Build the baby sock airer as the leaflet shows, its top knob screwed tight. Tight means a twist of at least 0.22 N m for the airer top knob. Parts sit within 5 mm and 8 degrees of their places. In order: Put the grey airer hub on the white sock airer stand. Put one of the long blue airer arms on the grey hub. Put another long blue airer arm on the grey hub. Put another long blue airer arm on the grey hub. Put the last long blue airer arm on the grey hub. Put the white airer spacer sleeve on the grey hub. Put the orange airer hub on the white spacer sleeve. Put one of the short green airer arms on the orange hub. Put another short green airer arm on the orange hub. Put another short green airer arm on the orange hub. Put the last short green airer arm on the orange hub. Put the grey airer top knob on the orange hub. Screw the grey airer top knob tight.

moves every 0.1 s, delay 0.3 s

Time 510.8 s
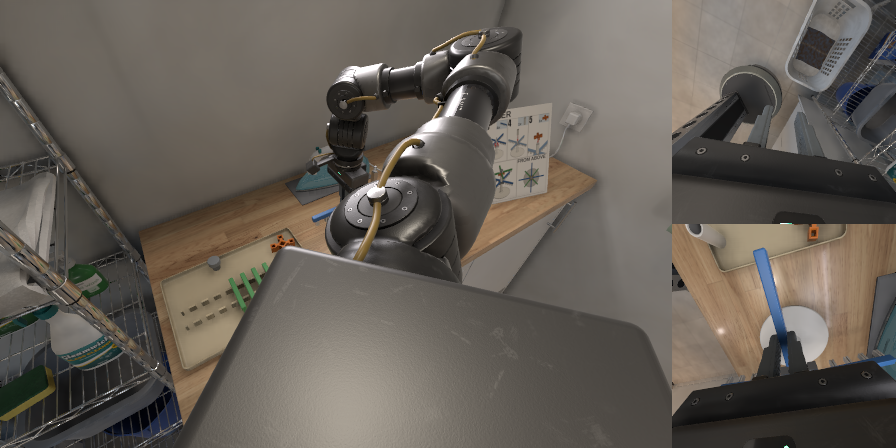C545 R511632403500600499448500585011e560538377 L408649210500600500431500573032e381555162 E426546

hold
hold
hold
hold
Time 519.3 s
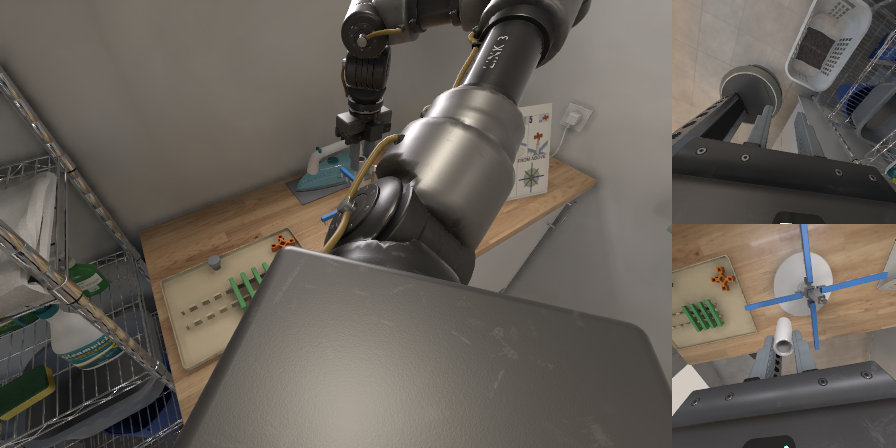C545 R519599404499600499586501551024e562509366 L408649210500600500432500573032e381556162 E426546

R511500515
R506503508
R503503504
hold
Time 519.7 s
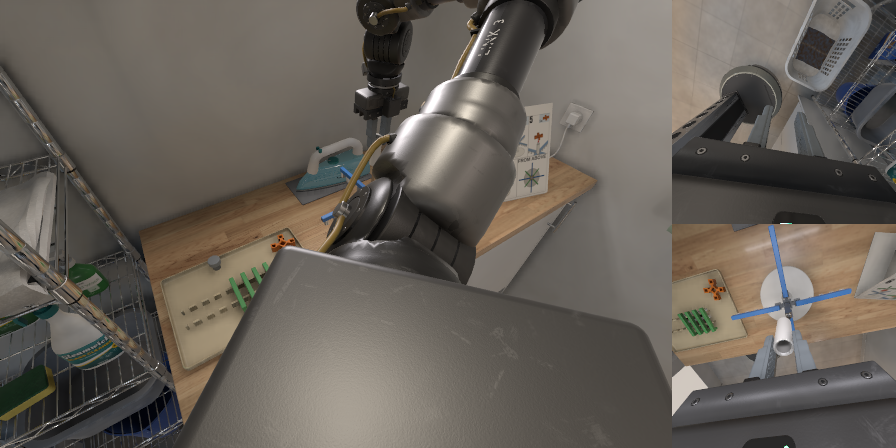C545 R527595414500600499586501551024e560505365 L409649210500600500432500573032e381556162 E426546

hold
hold
R500500499
hold
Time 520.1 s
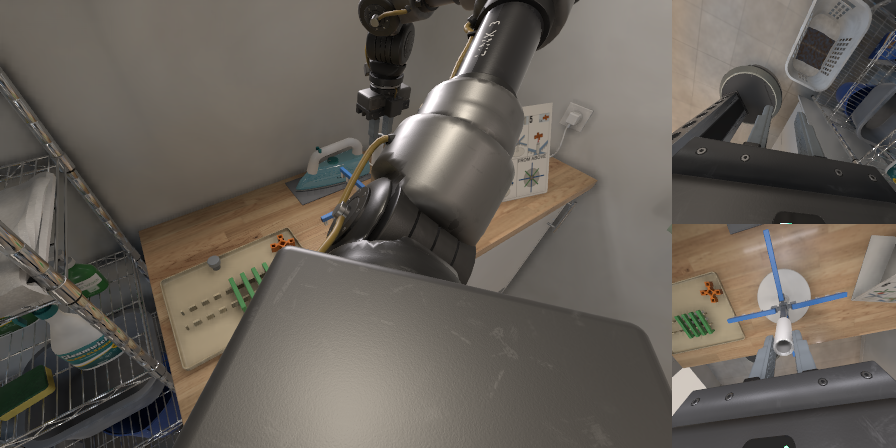C545 R527596415500600499586501551024e560506366 L408649210500600500431500573032e381556162 E426546

R500500499
R500500499
hold
hold
R500505499
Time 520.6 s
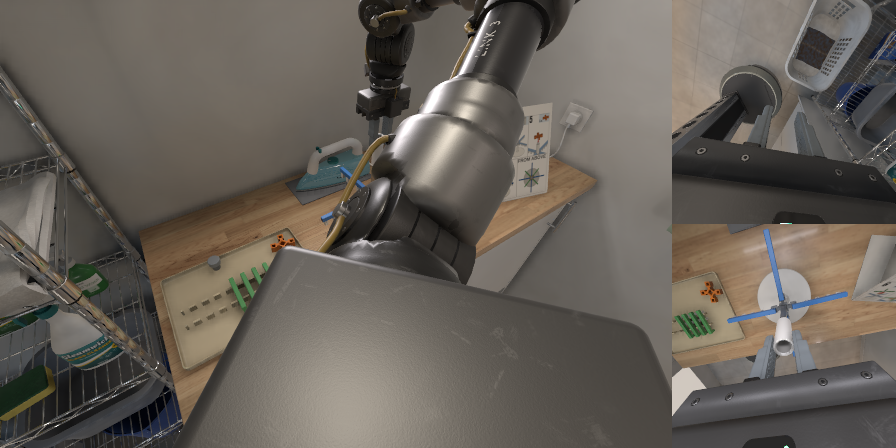C545 R527596415500600499586501551024e560506366 L408649210500600500432500573032e381555162 E426546

R500510499500500499500
R500514499
R500516500
R500517500
R500518500
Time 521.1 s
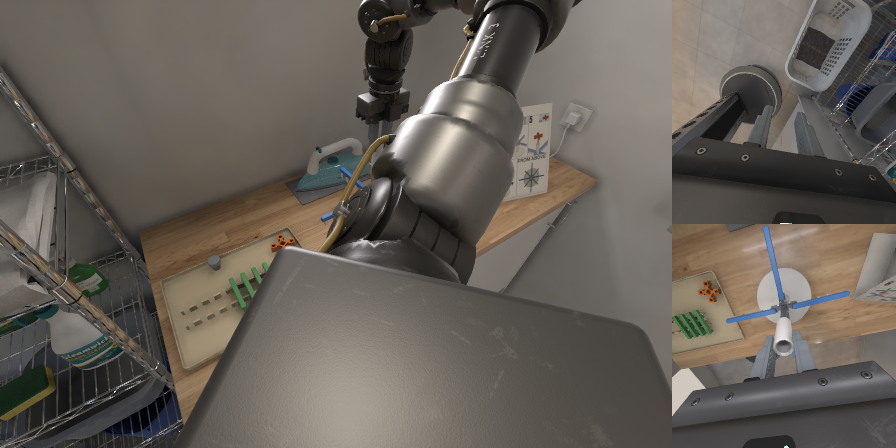C545 R527600414501600499586500551024e560508367 L408649210500600500432500573032e381556162 E426546

R501521500
R500527500
R500532500
R500534500
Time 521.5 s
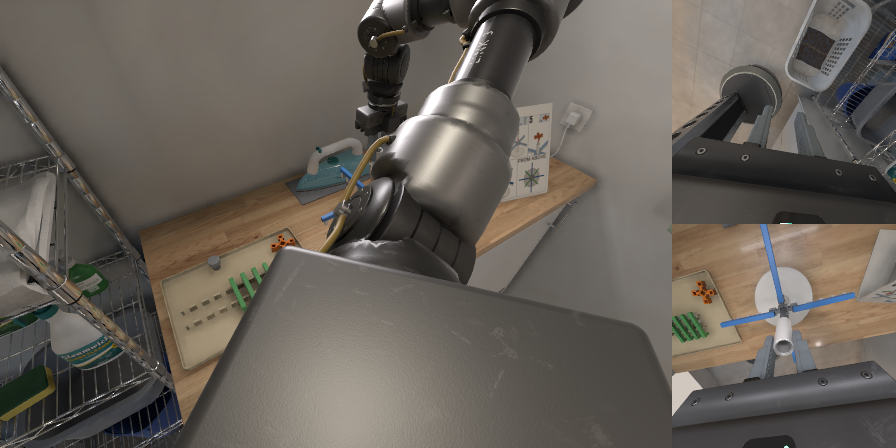C545 R527607414500600499586500551024e560512369 L408649210500600500432500573032e381556162 E426546

R500530500
R500524500
R501516499
R500510499501500500514
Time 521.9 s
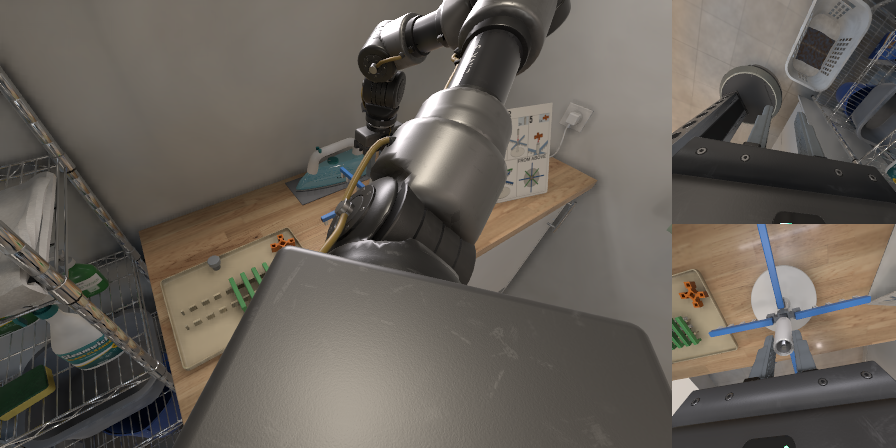C545 R527621414501600499586500551024e559518372 L408649210500600500432500573032e381555162 E426546

R500504499
hold
R500500500
R500500500
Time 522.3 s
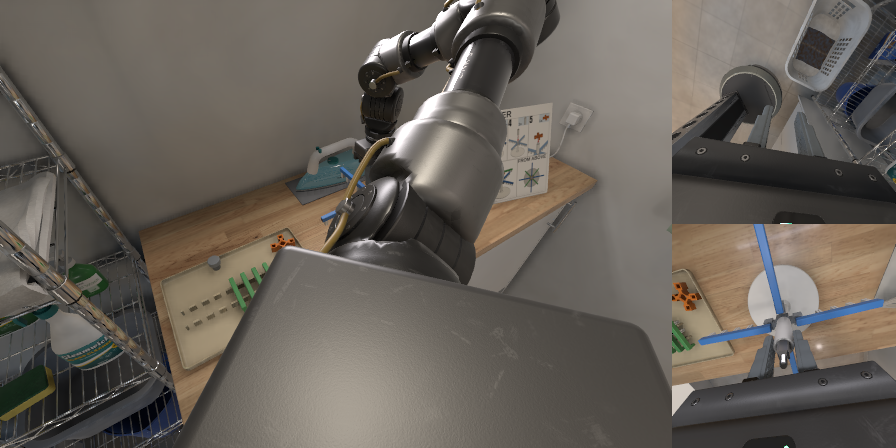C545 R527626414501600500586500551038e559521374 L408649210500600500431500573032e381556162 E426546

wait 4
R500499500
hold
hold
hold
R500493500
R500485500
R500474500e505489493
R500466499e505486491
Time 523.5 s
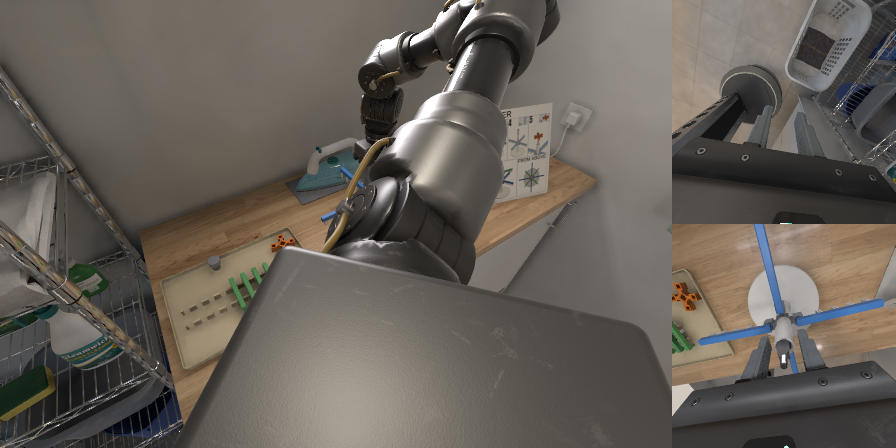C545 R527625414501600500586500551038e559520373 L408649210500600500432500573032e381556162 E426546

R497463498
R492468494499500500494
R480483488
R468500483500501500500
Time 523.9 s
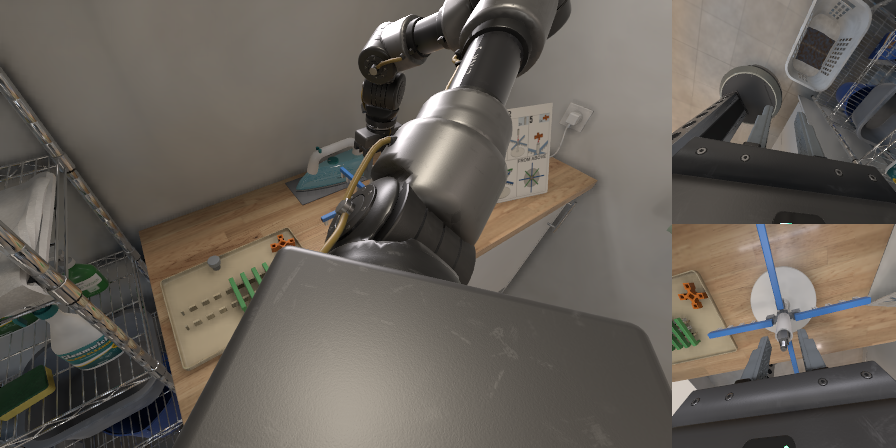C545 R527614414500600500586499551038e560514370 L408649210500600500432500573032e381555162 E426546

R457519481501502501500
R452532482502503501500
R451542488502504502500
R452547494502505502500
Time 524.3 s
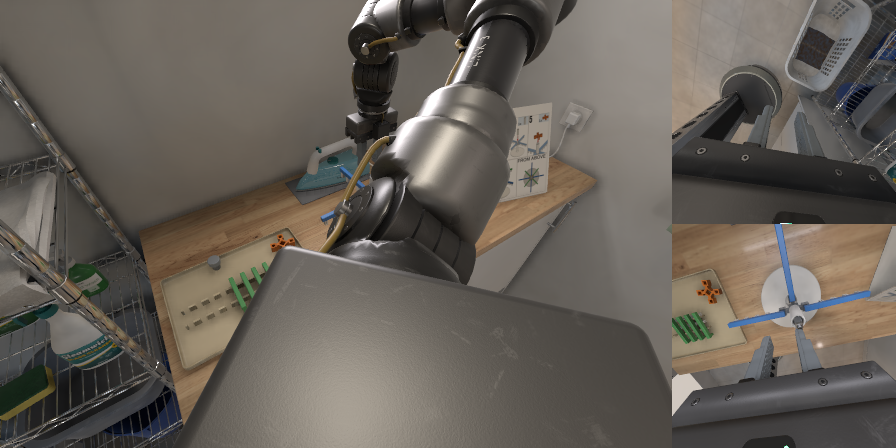C545 R520608411500600500586500551032e559513370 L408649210500600500432500573032e381555162 E426546

R452549497503505502500
R453548496503505502500
R451545491503505502500
R451542485503505501500
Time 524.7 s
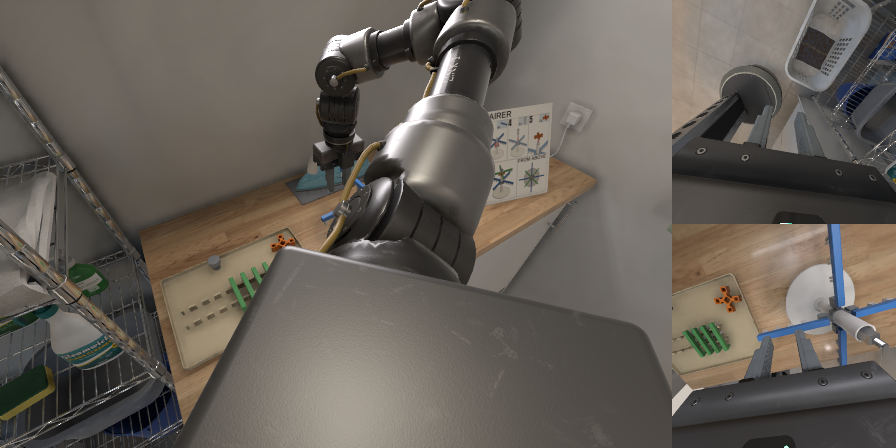C545 R498626405498600503589500545032e547531382 L408649210500600500432500573032e381555162 E426546

R453540482503504501500
R458537482503504501500
R467533485502503501500
R476530488
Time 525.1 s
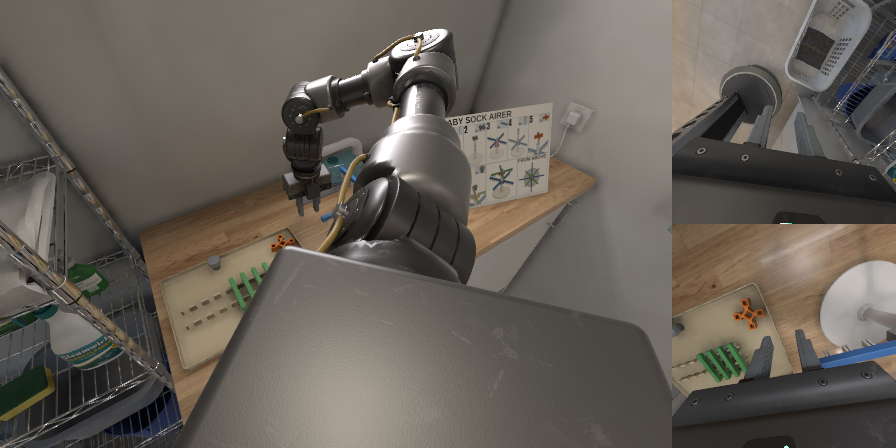C545 R478645401497600507592500539032e533553388 L408649210500600500431500573032e381555162 E426546

R487523493
R493517496
R497510498
R499507499
